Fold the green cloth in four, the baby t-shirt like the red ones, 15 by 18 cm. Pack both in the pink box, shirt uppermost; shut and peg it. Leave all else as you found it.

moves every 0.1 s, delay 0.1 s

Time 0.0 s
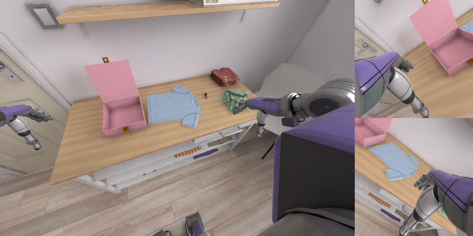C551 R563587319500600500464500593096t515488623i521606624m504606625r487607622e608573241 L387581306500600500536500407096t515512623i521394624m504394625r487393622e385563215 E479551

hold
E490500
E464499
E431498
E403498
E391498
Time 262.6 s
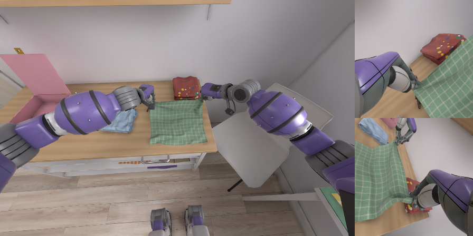C555 R533610357497593537417477551000t513555621i523553626m503545624r487547622e598574268 L466610356505597524482525405000t512454623i521452625m503450626r487453622e400561273 E495555

R501499479 L499498479502502500500
R501498479 L499498478502501500500
R501499478 L499499477502501500500
R501500477 L499499477502501500500
R502500478 L499500478503501499500
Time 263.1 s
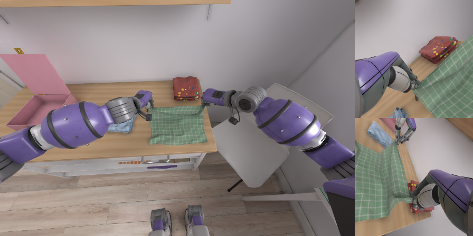C555 R533609346497593537417477551000t513555621i523553626m503545624r487547622e603572260 L466609345506596528480529406000t512454623i521452625m502450626r487453622e394563266 E495555

R502501478 L499502478503501499500t508461476e491500486
R501504479 L499504479502501500500
R501507479 L499507480502502500500
R502510480 L499510480
R502512481 L500513481502501499500
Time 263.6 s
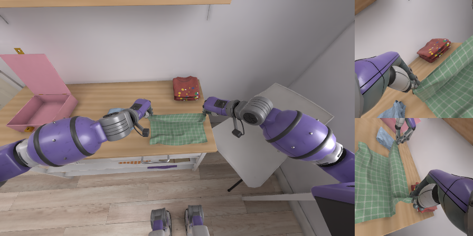C555 R533611335497593537417477551000t513555621i523553626m503545624r487547622e607571252 L466611334508594532478533408000t512454624i521451625m502450626r487453622e390564258 E495555

R501514482 L500514482502501500500
R501515483 L499515483502501500500
R501514484 L499514484502501500500
R502514486 L499514486502501500500
R502514487 L500514488502501500500
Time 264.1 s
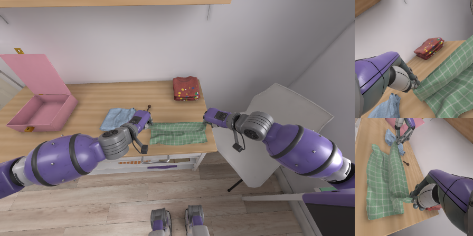C555 R533618326497593537417477551000t513555621i523553626m503545624r487547622e609572245 L466618325509593535477537410000t512454624i521451625m502449626r487453622e389568251 E495555

R501513489 L499514489
R501512490 L499513491501501499500
R501513491 L499513492502501499500m503516491
R501514491 L500513492e501503494
R501513492 L500513492
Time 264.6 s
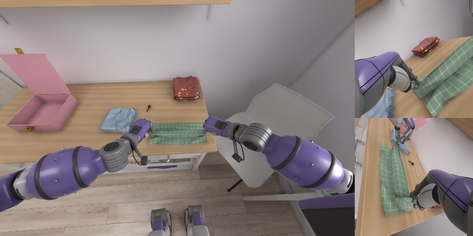C555 R534624320497593537417477551000t513555621i523553626m503545624r487547622e608573240 L466625320511592538476540411000t512454624i522451625m503448627r487453622e389570246 E495555

R501513493 L500513493501501500500
R501513494 L500513494
R501513494 L499512494501501500500
R501512495 L500512495501501500500
R501512495 L500511496
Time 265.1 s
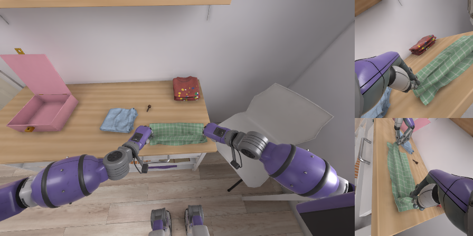C555 R534631317497593537417477551000t513555621i523553626m503545624r487547622e607575237 L466631316512591539474541413000t512454624i522451625m504447628r487453622e390573243 E495555

R500508497 L500507498501500500500
L499503499
hold
hold
hold
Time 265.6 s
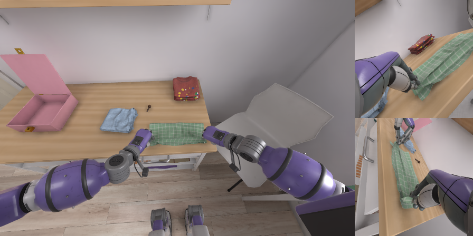C555 R534634316497593537417477551000t513555621i523553626m503545624r487547622e607576236 L466634315512591540474542413000t512455624i522451625m504447628r487453622e391574242 E495555

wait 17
R500496503 L499496503
R500491507 L499491506
R500488510 L499488508
R500488510 L500488508
R500487511 L499488510
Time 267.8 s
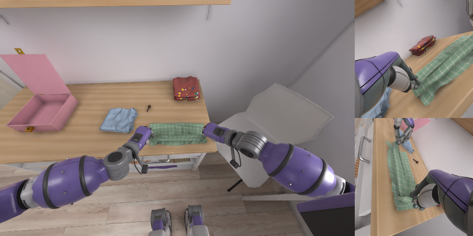C555 R534630320497593537417477551000t513555621i523553626m503545624r487547622e607575239 L466630318512591541474542413000t512455624i522451625m504447628r487453622e390572244 E495555

R500488512 L499488510
R500487514 L499486512
R500487516 L499486513
R500486517 L499486514e498492512
R500487518 L499487515
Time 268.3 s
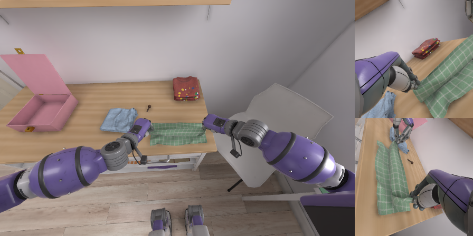C555 R534623327497593537417477551000t513555621i523553626m503545624r487547622e607573246 L466623324512591540474542413000t512455624i522451625m504447628r487453622e389569248 E495555

R499486520 L499486517
R499485521 L499485518
R500485522 L499485519
R500487522 L499487519
R499490523 L499490519
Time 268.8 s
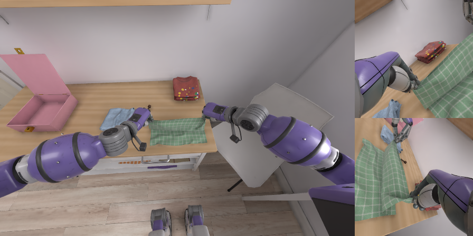C555 R533616337497593537417477551000t513555621i523553626m503545624r487547622e606572254 L466616333512591540474542413000t512455624i522451625m504447628r487453622e390566254 E495555

R499492523 L499492519
R499495522 L499495519
R500498520 L499497517
R500499519 L499498515
R500499518 L500499514e503496510
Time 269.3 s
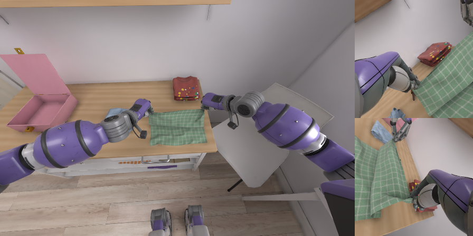C555 R533613348497593537417477551000t513555621i523553626m503545624r487547622e602573262 L465613342512591540474542413000t512455624i522451625m504447628r487453622e392565259 E495555

R500499517 L500499514
R499499516 L499499513
R499500515 L499500511
R499500513 L499500510
R500502505 L499501504
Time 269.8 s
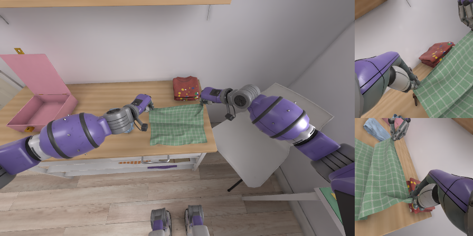C555 R532613356497593537417477551000t513555621i523553626m503545624r487547622e598573268 L465613348512591540474542413000t512455624i522451625m504447628r487453622e394564263 E495555

R501502495 L500502496
R501504489 L500503492
R501504488 L500503491
R501505488 L500504491
R501505488 L500506490
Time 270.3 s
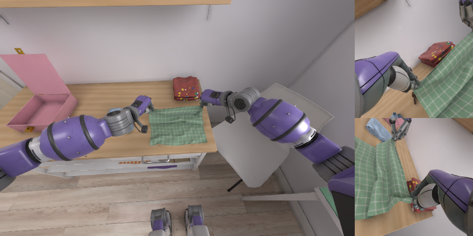C555 R532615352497593537417477551000t513555621i523553626m503545624r487547622e600574265 L465615345512591540474542413000t512455624i522451625m504447628r487453622e393565261 E495555

R501506486 L500505489
R501506485 L500506487
R501507484 L499507487
R501508484 L499508487
R501510484 L500509486
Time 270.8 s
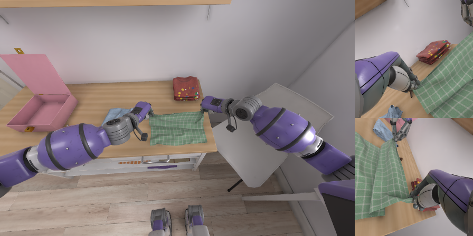C555 R533618344497593537417477551000t513555621i523553626m503545624r487547622e602574259 L465618339512591541474542413000t512455624i522451625m504447628r487453622e392567257 E495555

R502510483 L500511485
R502510483 L500511485e498503492
R501511483 L500512484
R501511485 L500512485
R501512485 L499512486
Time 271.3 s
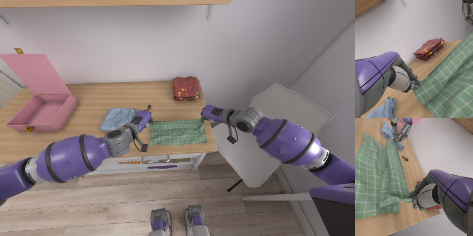C555 R533624336497593537417477551000t513555621i523553626m503545624r487547622e605575252 L466624331512591540474542413000t512455624i522451625m504447628r487453622e391570252 E495555

R501511486 L499511487
R501510486 L499510487
R502509487 L500509488
R501509489 L500509489
R501509490 L500509490
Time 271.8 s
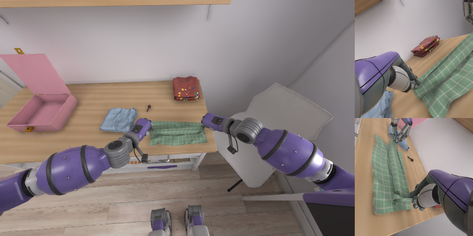C555 R533629329497593537417477551000t513555621i523553626m503545624r487547622e605576246 L466629324512591540474542413000t512455624i522451625m504447628r487453622e391572247 E495555

R501508491 L499508491
R501508491 L499508491
R501507492 L499507492
R501505495
L499502499
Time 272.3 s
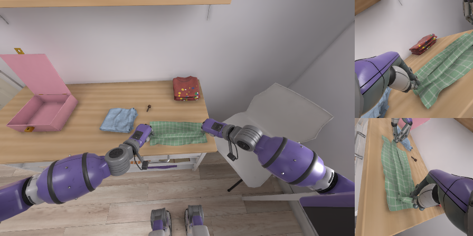C555 R534632324497593537417477551000t513555621i523553626m503545624r487547622e605577243 L466632320512591540474542413000t512455624i522451625m504447628r487453622e391574244 E495555

hold
hold
R500495504 L500494504
R500489508 L500488508
R501486511 L500485511e497492511
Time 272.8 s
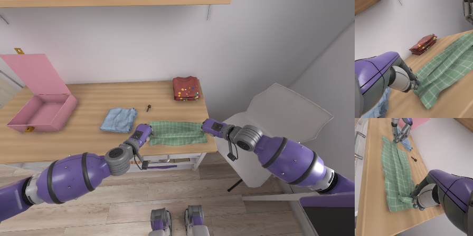C555 R533630326497593537417477551000t513555621i523553626m503545624r487547622e605576244 L466630322512591541474542413000t512455624i522451625m504447628r487453622e391573245 E495555

R501486513 L500485512
R500486514 L500485514
R500486515 L499485515
R500487517 L500485517
R500488519 L500486519
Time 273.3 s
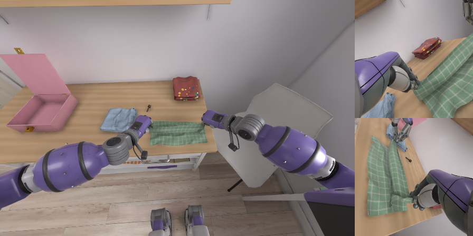C555 R533623333497593537417477551000t513555621i523553626m503545624r487547622e606574250 L466623328512591540474542413000t512455624i522451625m504447628r487453622e390570251 E495555

R499488522 L500486522
R499487524 L500486524
R499487527 L499487526
R499489529 L499489527e504492518
R499492530 L500491527e506492518
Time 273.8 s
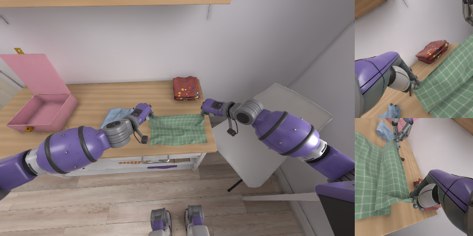C555 R533617346498593537417477551000t513555621i523553626m503545624r487547622e602574260 L466616341512591540474542413000t512455624i522451625m504447628r487453622e392567258 E495555

R499495529 L500494526e507494516
R499498527 L500497525e508497514
R499501526 L499501524e508499514
R499502525 L499502523
R499504524 L499503521
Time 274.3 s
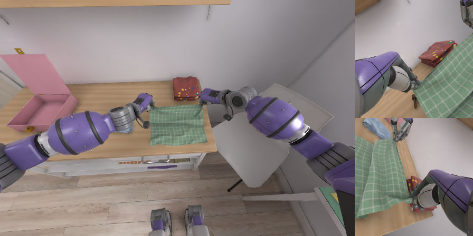C555 R532617360497593537417477551000t513555621i523553626m503545624r487547622e596574270 L466616354512591540474542413000t512455624i522451625m504447628r487453622e396565266 E495555

R499505522 L500503519
R499506520 L500504517
R500507518 L500506516
R500508517 L499507515
R499509517 L500507514
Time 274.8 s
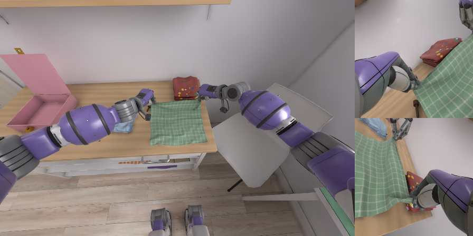C555 R532620370497593537417477551000t513555621i523553626m503545624r487547622e589575277 L466618363512591540474542413000t511453623i521452625m504447628r487453622e401566271 E495555

R500508514 L499506512
R500504505 L500502504
R501499494 L499497496t510466478
R501497488 L499495490
R500497487 L500496489t509469480i498516490
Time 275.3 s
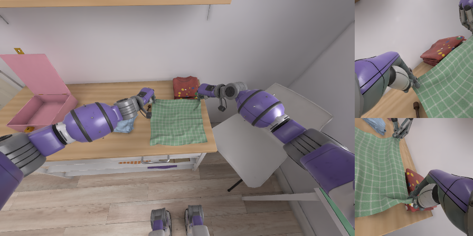C555 R532622371497593537417477551000t513555621i523553626m503545624r487547622e588575278 L465619364512591541474542413000t511446621i520459622m504444629r487453622e402567271 E495555

R500498488 L501497490
R500498487 L500496490
R501498486 L499497489e493496495
R501498485 L500496487
R501498485 L500497487
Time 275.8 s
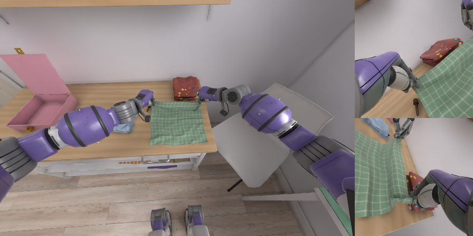C555 R532621364498593538417477551000t513555621i523553626m503545624r487547622e593575273 L465617358512591541474542413000t511446621i520460622m503444629r487453622e399566269 E495555

R501499484 L500498486
R501499484 L500498486
R501500483 L500499484
R500500483 L500501483
R501501482 L500501482
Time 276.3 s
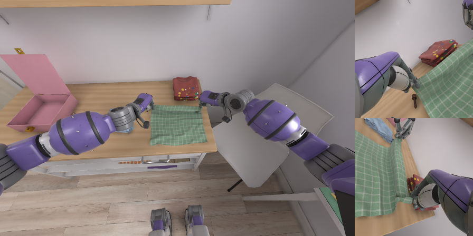C555 R532620356497593537417477551000t513555621i523553626m503545624r487547622e597575267 L466616350512591541474542413000t511446621i520460622m503444629r487453622e395567264 E495555

R501502482 L500503481
R501503482 L500504480
R501503482 L499506479e494501489
R501504481 L499506480
R501505482 L500507480
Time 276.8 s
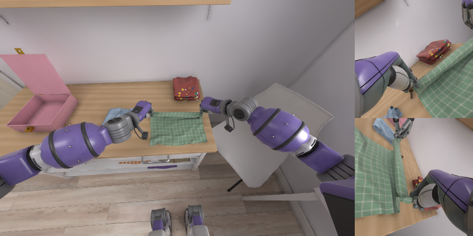C555 R533621346497593537417477551000t513555621i523553626m503545624r487547622e601575259 L465618340512591541474542413000t511446621i520460622m503444629r487453622e392568257 E495555

R501505483 L500507481
R501505484 L500508482
R501506484 L500509483
R501507485 L500511483
R501508485 L500511484
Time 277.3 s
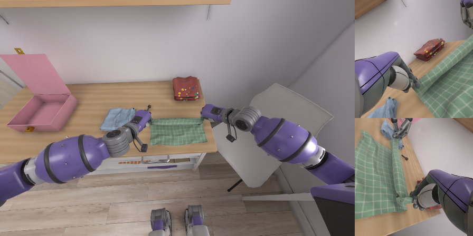C555 R533624337497593537417477551000t513555621i523553626m503545624r487547622e604576253 L466623330512591540474542413000t511446621i520459622m503444629r487453622e391570251 E495555

R501509487 L500511486
R501509488 L499511487
R501509488 L499511488
R501508488 L500510489e499502495
R501508489 L500509490
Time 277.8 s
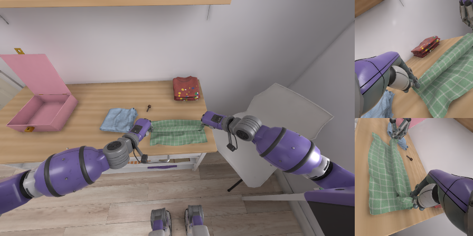C555 R534629331497593537417477551000t513555621i523553626m503545624r487547622e605576248 L466628323512591540474542413000t511446621i520459622m503444629r487453622e391572247 E495555

R501508490 L500509491
R500508491 L500509492
R500508490 L500509492
R500508491 L499508493
R500508491 L500508493
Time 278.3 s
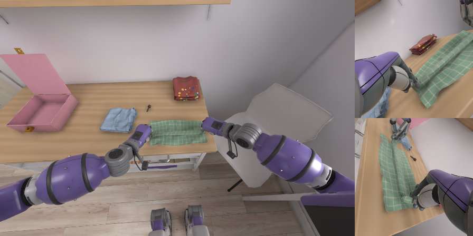C555 R534633326497593537417477551000t513555621i523553626m503545624r487547622e605577243 L465633319512591540474542413000t511446621i520459622m503444629r487453622e391574244 E495555

R500505495 L500505496
hold
hold
R501500500t507529481i495474487m502490494 L500498500t509471481i498515491r500499500
R501499500t505516490i496480491m501497497r500506500 L499496500t507485491i499503498m501510493r499491501
R501498498t503490500i498499497m500512500r500511500 L498492500t504516502i501478505m500488499r499480502
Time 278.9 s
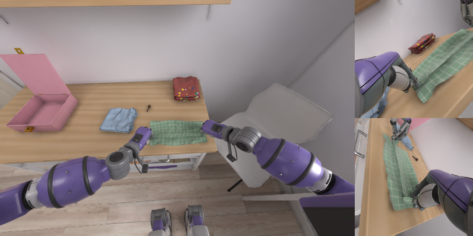C555 R534634324497593537417477551000t513555621i523553627m503545624r487547622e605577242 L466633318512591540474542413000t511446621i520459622m503444629r487453622e391574243 E495555

R500498497t502474504i499510499m500524503r499520500 L498490500t504535504i502467504m501480497r500470501
Rt503471504i500516499m500517501r500514500 L498493500t504538505i501466504r500479499
Rt502461507i498517499r501510500 Lt505537504i501476502m501484497r501490498
Rt500480502i498509500m501507500r501505500 Lt501516500i500488499m500493499r501493499
Rt499495500i499502500 Lt500506500
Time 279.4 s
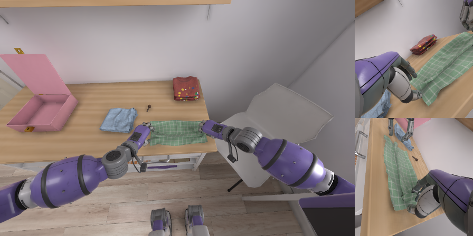C555 R534633324497593537417477551029t516523624i522570625m503564625r488567622e605577242 L465630318512591540474542413047t515485624i521425626m504421625r487424622e390573243 E495555

Rt499503500i500498500 Li500496500r500496500
Ri500498500 Lt500499500
Rt500502500
R499500500
Rt500501500
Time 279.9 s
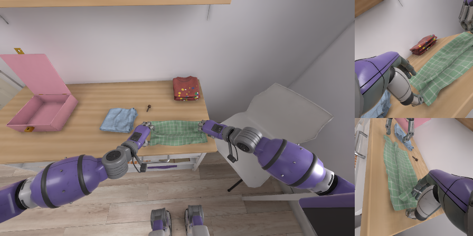C555 R534633324497593537417477551031t515524624i521569625m504569626r488569622e605577242 L465630318512591540474542413052t515487624i521420625m504420625r487419622e390573243 E495555

hold
hold
hold
R501496496496502500500t500494500i500506500m500506500r500506500 L500495501496500501500
R503492492492504499500t500489500i500511500m500511500r500511500 L500489502491500502500
R504489491488505499500r500510500 L498485504488500504500
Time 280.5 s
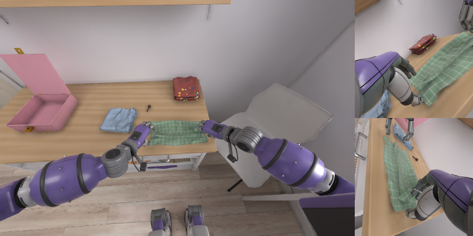C555 R534632322499595532418480554040t515519624i521575625m504574626r488575622e606577242 L465629318511593535474537411052t515487624i521420625m504420625r487419622e389571245 E495555

R505488493486506500500 L498485504486500504500
R505485498486508501500 L497486504485502505500
R505484501487510501500 L495487504486504505500e496478522
R506482505489512501500 L494487505487504504500
R506483508490512501500 L493489506488504504500
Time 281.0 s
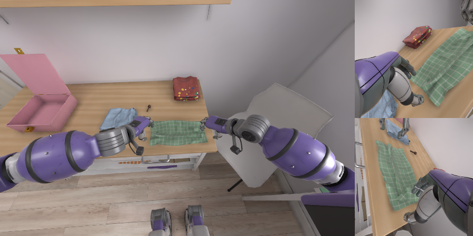C555 R537624320501600510428494570052t515513624i521580625m504580626r488580622e607574246 L463622320503599512468512406052t515487624i521420625m504420625r487419622e387561256 E495555

R505485510492510501500 L494492505490504503500
R504487510493508501500 L494494505492504502500
R502492507496505501500 L496497503495502501500
hold
hold
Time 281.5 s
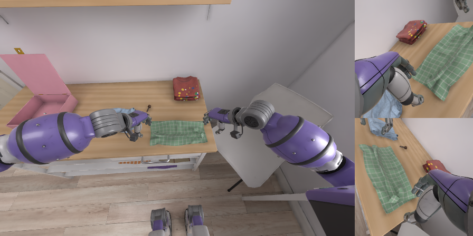C555 R538619323499600500437500578052t515513624i521580625m504580626r488580622e605575251 L460619321500600500463500407052t515487624i521420625m504420625r487419622e387556260 E495555

R501500500
R500500500500501499500 L501500501
R495500500498505499500 L505500503498498500500
R489501500496508500500 L509501505496495500500
R486502500495511500500 L512502506495493500500
R485502500495512499500 L513504506495492500500
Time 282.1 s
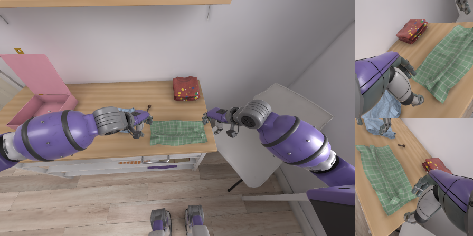C555 R536619323500600496444503583052t515513624i521580625m504580626r488580622e601579253 L463619322501600496468497405052t515487624i521420625m504420625r487419622e390558264 E495555

R484503499494514499500 L513506506494491499500
R484505500493515499500 L513508506493490499500
R485507500492516499500 L512511505492489499500
R486508499492517499500 L511512504492489499500
R489509499494514499500 L507513503494491500500e513506510
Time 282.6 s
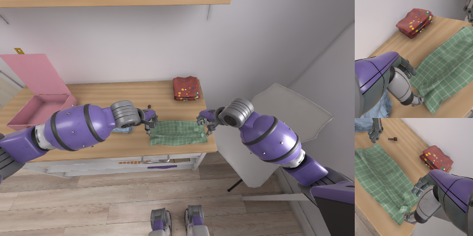C555 R528622323499599484468515594052t515513624i521580625m504580626r488580622e589587257 L469624325504599484485485402052t515487624i521420625m504420625r487419622e399564271 E495555

R490511498495510499500 L505513501496494500500
R493514498497505499500 L504515500498497500500
R494517498 L503516499499499500500
R496518497 L502516499
R497517496 L501514498
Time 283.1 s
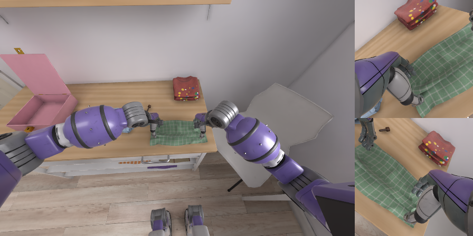C555 R524629321498597478480521596052t515513624i521580625m504580626r488580622e583591257 L472631325505598479492479403052t515487624i521420625m504420625r487419622e403567272 E495555

R499513493 L500511493
R500507490 L501505489
R501503488 L501501487
R501502488 L500501487
R501500489 L500500487
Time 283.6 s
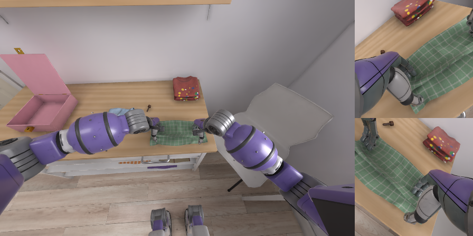C555 R523634317498598478480521596052t515513624i521580625m504580626r488580622e584592252 L472635320505598479492479402052t515487624i521420625m504420625r487419622e402569270 E495555

R501500489 L500500487
R501499489 L501500487
R502500489 L500500487e496499496
R502500490 L500500487e496498496
R502501490 L501500487
